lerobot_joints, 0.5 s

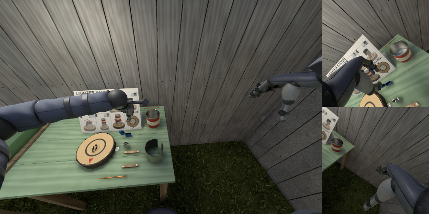R joints 36 124 -14 127 112 -60 27, 374 -379 421, 0 0 -100, 100 0 0, 96, tips 15 -12 123, 21 106 124, 4 106 125, -13 107 122, -28 104 102. L joints 92 37 -95 108 53 -79 74, 568 124 216, 0 9 -100, -100 1 1, 31, tips 15 -24 124, 24 -69 125, 6 -69 125, -10 -40 66, -21 -39 60. Torso joints 749. Base. Camera 134 -8 649, 75 -7 -65, -9 -100 0
{"right_j1.pos": 36.3, "right_j2.pos": 124.0, "right_j3.pos": -14.0, "right_j4.pos": 127.2, "right_j5.pos": 111.6, "right_j6.pos": -59.5, "right_j7.pos": 27.3, "right_grip.pos": 100, "right_thumb_x.pos": 14.9, "right_thumb_y.pos": -12.0, "right_thumb_z.pos": 123.1, "right_index_x.pos": 21.1, "right_index_y.pos": 105.6, "right_index_z.pos": 124.2, "right_middle_x.pos": 3.9, "right_middle_y.pos": 106.3, "right_middle_z.pos": 125.3, "right_ring_x.pos": -12.6, "right_ring_y.pos": 106.7, "right_ring_z.pos": 121.6, "right_little_x.pos": -28.2, "right_little_y.pos": 104.3, "right_little_z.pos": 102.2, "left_j1.pos": 91.6, "left_j2.pos": 37.0, "left_j3.pos": -95.0, "left_j4.pos": 108.2, "left_j5.pos": 53.2, "left_j6.pos": -79.4, "left_j7.pos": 74.0, "left_grip.pos": 32, "left_thumb_x.pos": 15.3, "left_thumb_y.pos": -23.7, "left_thumb_z.pos": 124.0, "left_index_x.pos": 23.8, "left_index_y.pos": -69.2, "left_index_z.pos": 125.1, "left_middle_x.pos": 5.9, "left_middle_y.pos": -69.4, "left_middle_z.pos": 124.9, "left_ring_x.pos": -9.6, "left_ring_y.pos": -40.4, "left_ring_z.pos": 66.0, "left_little_x.pos": -21.4, "left_little_y.pos": -38.9, "left_little_z.pos": 59.8, "t1.pos": 748.9, "forward.pos": 0.0, "left.pos": 0.0, "turn_left.pos": 0.0}

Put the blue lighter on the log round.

{"right_j1.pos": 36.3, "right_j2.pos": 124.0, "right_j3.pos": -13.8, "right_j4.pos": 127.1, "right_j5.pos": 111.8, "right_j6.pos": -59.7, "right_j7.pos": 27.1, "right_grip.pos": 100, "right_thumb_x.pos": 14.9, "right_thumb_y.pos": -12.0, "right_thumb_z.pos": 123.1, "right_index_x.pos": 21.1, "right_index_y.pos": 105.6, "right_index_z.pos": 124.3, "right_middle_x.pos": 3.9, "right_middle_y.pos": 106.3, "right_middle_z.pos": 125.3, "right_ring_x.pos": -12.6, "right_ring_y.pos": 106.7, "right_ring_z.pos": 121.6, "right_little_x.pos": -28.2, "right_little_y.pos": 104.3, "right_little_z.pos": 102.2, "left_j1.pos": 83.0, "left_j2.pos": 38.9, "left_j3.pos": -102.0, "left_j4.pos": 102.0, "left_j5.pos": 41.7, "left_j6.pos": -68.9, "left_j7.pos": 74.5, "left_grip.pos": 33, "left_thumb_x.pos": 15.3, "left_thumb_y.pos": -23.3, "left_thumb_z.pos": 124.4, "left_index_x.pos": 23.8, "left_index_y.pos": -69.7, "left_index_z.pos": 125.7, "left_middle_x.pos": 6.0, "left_middle_y.pos": -70.0, "left_middle_z.pos": 125.4, "left_ring_x.pos": -9.6, "left_ring_y.pos": -40.5, "left_ring_z.pos": 65.9, "left_little_x.pos": -21.1, "left_little_y.pos": -38.9, "left_little_z.pos": 60.1, "t1.pos": 747.6, "forward.pos": 0.0, "left.pos": 0.0, "turn_left.pos": 0.0}
